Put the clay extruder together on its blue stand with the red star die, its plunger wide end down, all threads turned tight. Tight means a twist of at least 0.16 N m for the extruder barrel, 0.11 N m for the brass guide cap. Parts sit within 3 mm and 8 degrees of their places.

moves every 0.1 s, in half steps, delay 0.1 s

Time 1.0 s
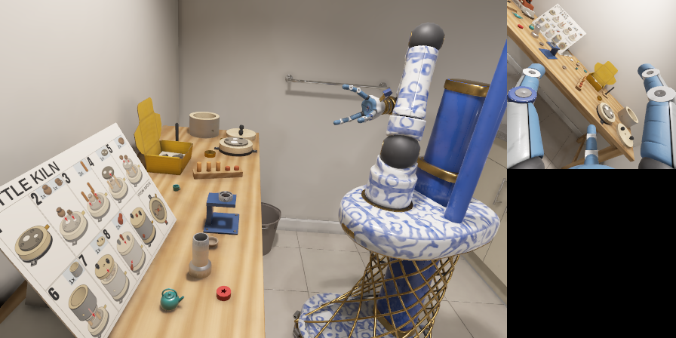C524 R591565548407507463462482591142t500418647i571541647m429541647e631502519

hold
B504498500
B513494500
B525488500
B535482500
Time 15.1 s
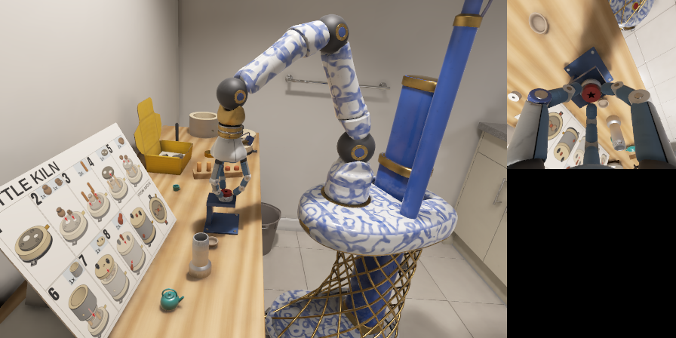C524 R492602449500600500544500410037t500473646i523514647m477513647e553503490

R502482500498498502500t500496501i503501500m497502500
R499464496497494505500i503501500
R493452479494484509500
R487454460491476514500t500499500
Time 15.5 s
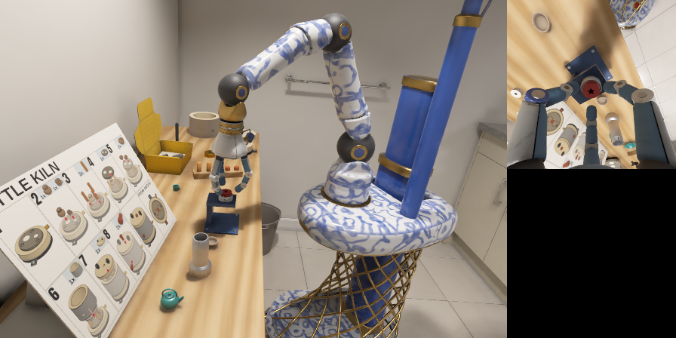C524 R492598449498600499546500411044t500470647i526515647m474515647e555502490

R482464443490470519500
R481476432490470521500
R482486424492470520500
R487490421494468520500
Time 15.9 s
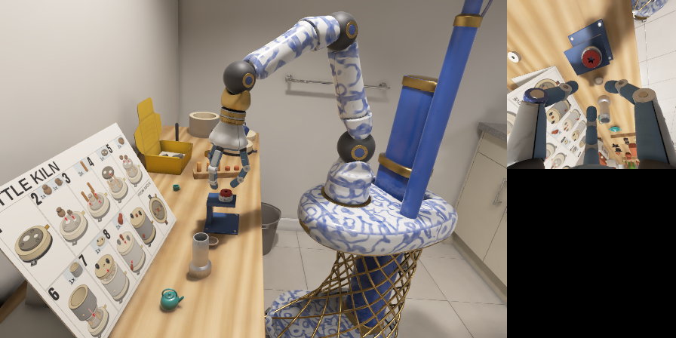C524 R489591437487599491562501422047t500469647i527516647m473516647e558501489

R487492419496466517500
R488492417499466515500
R488496415504466507500
R488500417510466500500
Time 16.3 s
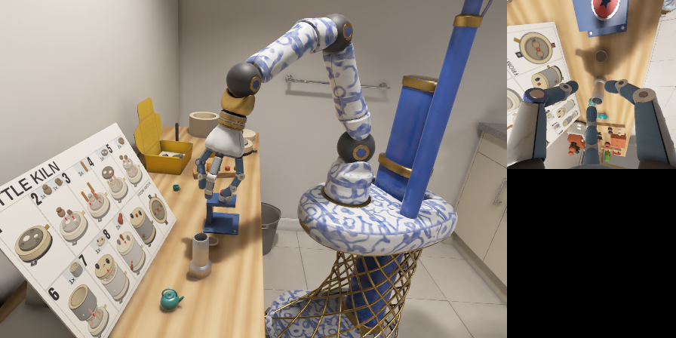C524 R486589422479596485577507437047t500469647i527516647m473516647e553503485

R486506425514468491500
R489512437517470486500
R490520451519474482500
R492528465517478482500
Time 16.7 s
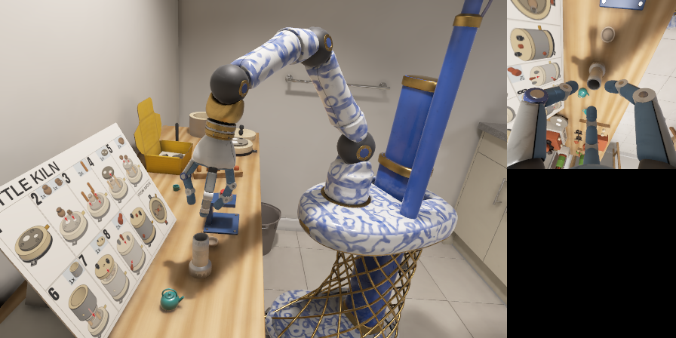C524 R483589404487599490591508460047t500469647i527516647m473516647e539513476

R496532480513484485500
R498528492508490490500
R500518498505496495500
hold
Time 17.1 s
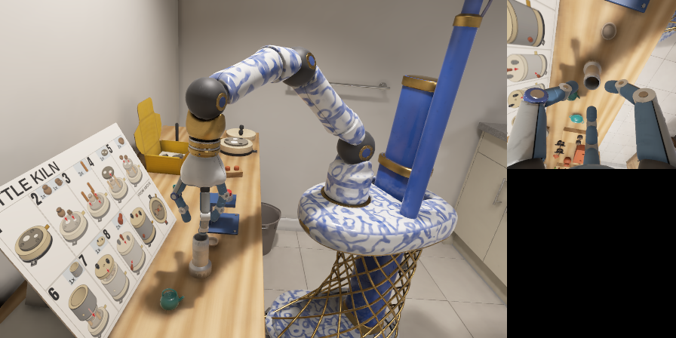C524 R483595400498600499596501472047t500469647i527516647m473516647e530524466

hold
hold
hold
R500518502
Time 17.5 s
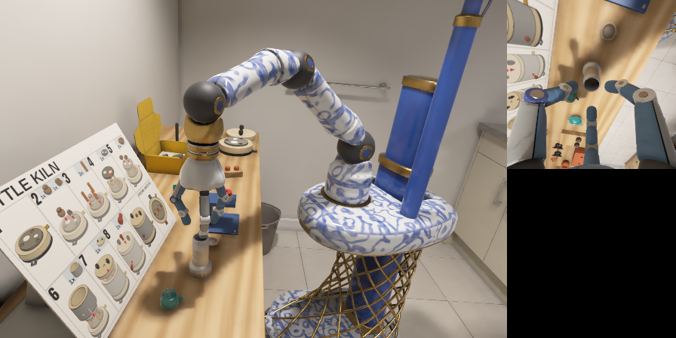C524 R483596399499600500596501473047t500469647i527516647m473516647e529524466

R501540504500500498500
R498554502
R498554502t500503500i497499500m503498500
R500544502t500503499i496498499m504497499
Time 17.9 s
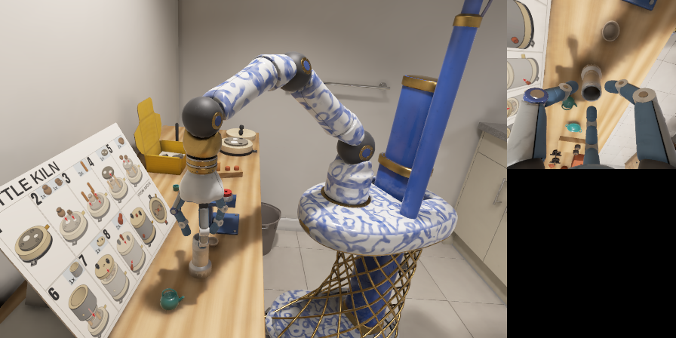C524 R483605400500600500596500473047t500469647i527516647m473516647e528526466

R500528500t500509497i488493496m512493496
R500514500t500502499i498499499m502499499
Rt500508498i491495497m509495497
Rt500508498i491495496m509495496
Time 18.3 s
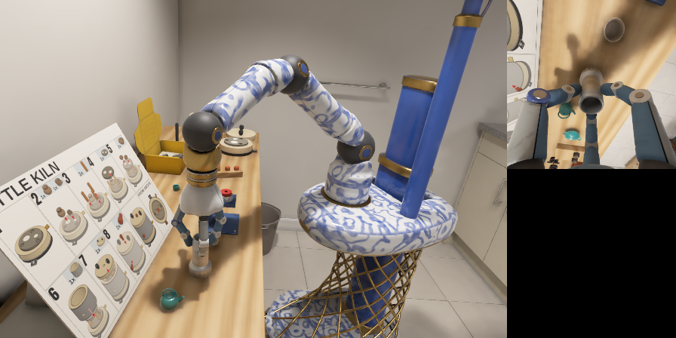C524 R483610400500600500596500473033t500475645i521512645m479512645e526528466

Rt500510496i487493494m513493494
Rt500508497
Rt500509497i488493495
Rm512493495
hold
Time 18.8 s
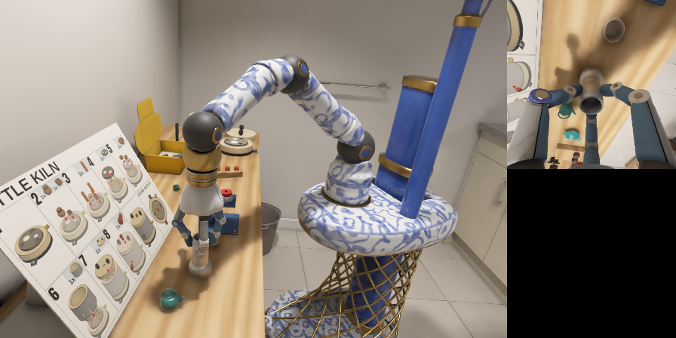C524 R483610400500600500596500473029t500477645i519511644m481511644e526528466

Rm512493494
hold
R500498500
R500484500
R500468500
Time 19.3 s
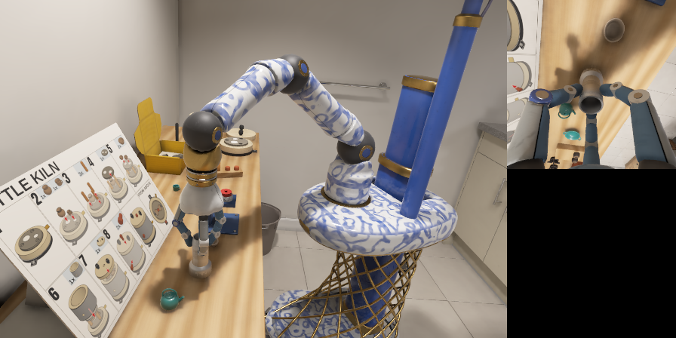C524 R483610400500600500596500473029t500477645i519511645m481511645e526528466

R502460500497496503500
R502460502495490505500
R506460501492482510500t500511495i486492493m514492493
R512462497489474515500t500513494i484491491m517491491
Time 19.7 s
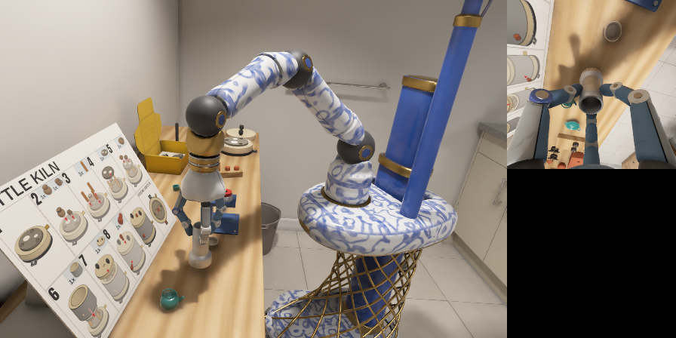C524 R483602400498600497597502478029t500477645i519511645m481511645e528524467

R518466498487470517500t500515493i482489490m519490490
R520470496487468517500
R522474495491468516500
R525476495493466516500e525472529
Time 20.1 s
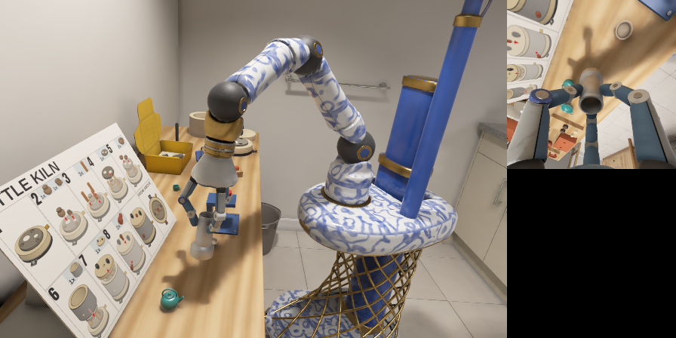C524 R486596399487598487599513499028t500477645i519511644m481511644e535516474

R529478492495464515500e522476528
R529480492495464515500
R528482490499466513500
R530482489503464512500
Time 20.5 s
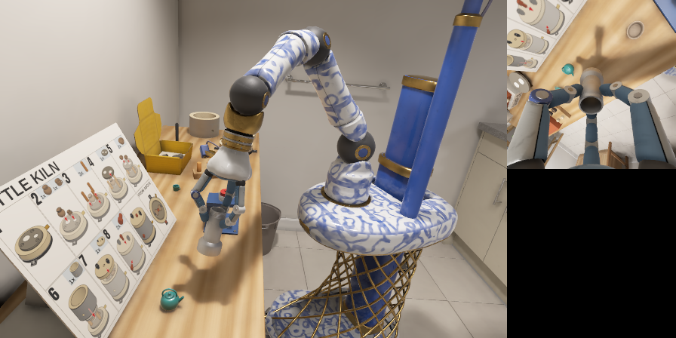C524 R492591397481596479594524524028t500477645i519511644m481511644e540511479

R530482489504464509500
R530482489506464509500
R530482489508464507500
R530484489511462504500
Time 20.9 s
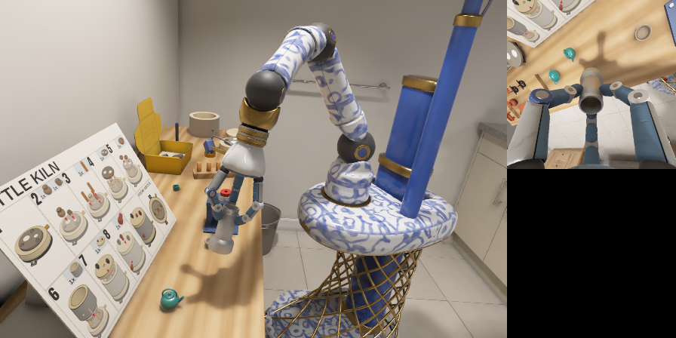C524 R497588395479595477584529545028t500477645i519511644m481511644e543509481

R528484490513464501500
R528484488514464499500
R528484488516464497500
R526486488517466494500i481490490m518489490
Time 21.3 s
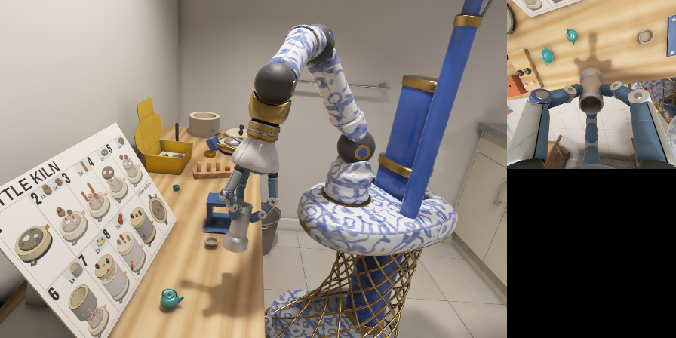C524 R505585392484597482566524571028t500477645i519511644m481511644e542510480

R526486488517468492500
R526488486516468490500
R522488489516468488500
R520488490516472488500
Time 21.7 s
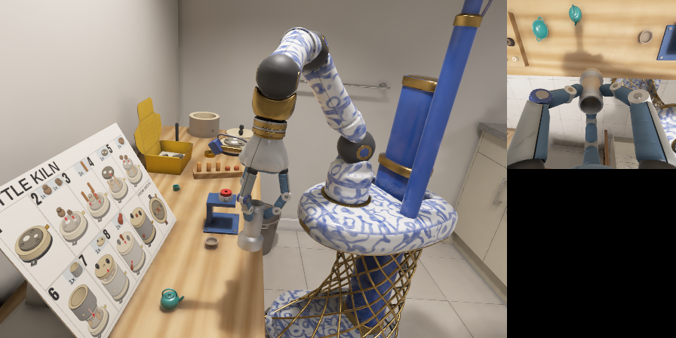C524 R510582390493599491548511587028t500477645i519511644m481511644e538514474

R517490492512478491500
R511494494509486494500
R505498497505492497500
hold
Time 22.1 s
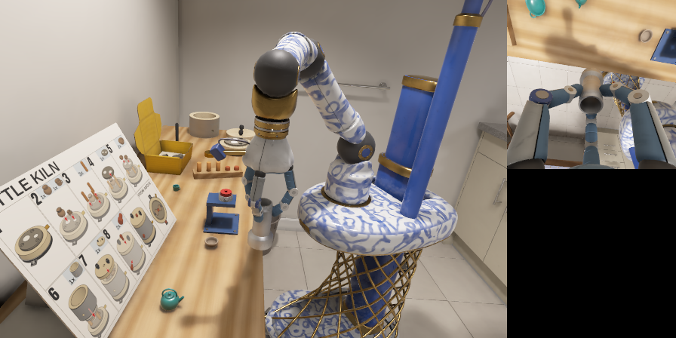C524 R513580389500600499535501594028t500477645i519511644m481511644e535518468

hold
hold
B500498500
B499490500
B499480500
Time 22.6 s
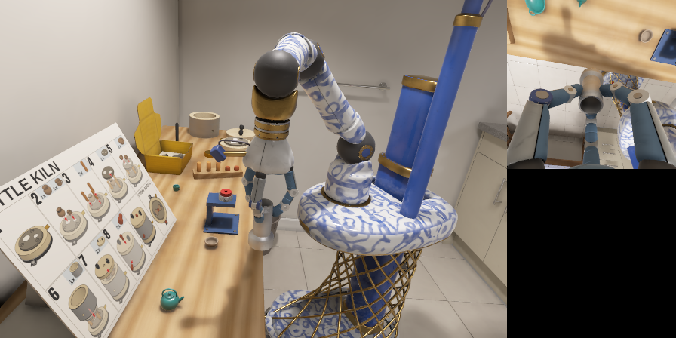C524 R513580389500600500534500594028t500477645i519511644m481511644e535518468

B498469500
Rt500515493i482490490m519491490 B498460500
B497452500
B497446500
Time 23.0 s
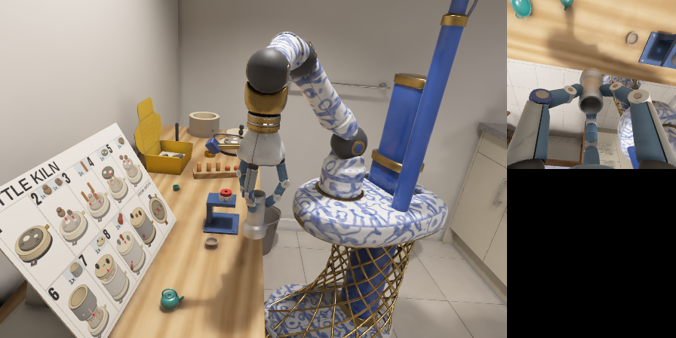C524 R510581400500600500534500594028t500477645i519511644m481511644e531518479

B497443500
B497442500
R500498500 B496442500
B496445500
